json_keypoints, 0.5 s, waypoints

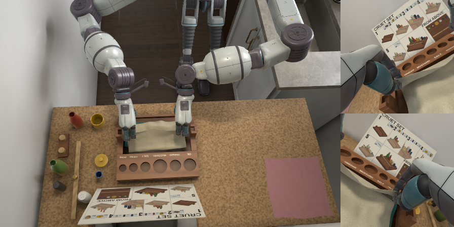R 816 -424 103, 30 2 -95, 95 3 30, 0, tips 21 51 150, 29 68 153, 6 68 152. L 807 -211 110, 30 1 -95, -95 -2 -30, 0, tips 21 -50 153, 30 -67 155, 6 -64 154. Base. Camera 1215 -303 1214, -40 4 -91, 3 100 3
{"right": {"points": [780.1, -426.3, 217.6, 806.8, -424.4, 100.1, 825.8, -423.7, 106.2], "thumb": [21.1, 51.4, 150.4], "index": [29.5, 68.4, 153.1], "middle": [5.5, 68.2, 152.5]}, "left": {"points": [770.5, -211.5, 224.0, 797.5, -211.1, 106.6, 816.5, -210.6, 112.7], "thumb": [21.0, -50.3, 153.0], "index": [30.4, -66.6, 154.6], "middle": [5.9, -64.3, 153.9]}, "base": [0.0, 0.0, 0.000]}

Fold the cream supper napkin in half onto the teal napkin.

{"right": {"points": [740.9, -429.4, 195.7, 779.9, -426.2, 81.8, 798.7, -425.8, 90.1], "thumb": [22.0, 53.6, 149.3], "index": [29.3, 64.9, 152.0]}, "left": {"points": [730.6, -213.0, 201.7, 770.6, -211.9, 88.1, 788.8, -211.5, 96.3], "thumb": [21.7, -56.4, 150.8], "index": [29.4, -61.6, 152.6], "middle": [6.1, -63.4, 153.1]}, "base": [0.1, 0.0, 0.000]}
